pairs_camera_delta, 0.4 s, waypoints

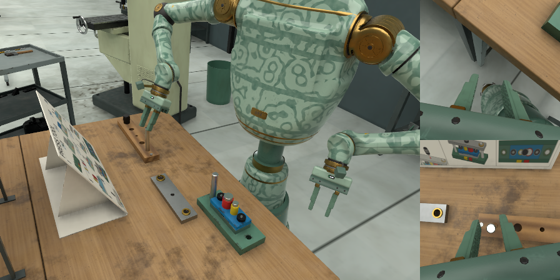R -237 -53 1129, -40 91 14, -74 -41 54, 31. L 333 210 926, -31 94 11, -85 -33 42, 39. Base. Camera 699, 8 -85 -52

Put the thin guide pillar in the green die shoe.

R: position x=-3 y=+32 z=+18 rotation rx=+0.0 ry=+0.0 rz=+0.1 | L: position x=+0 y=+0 z=+0 | base forward=+0 left=+0 turn_left=+0.0
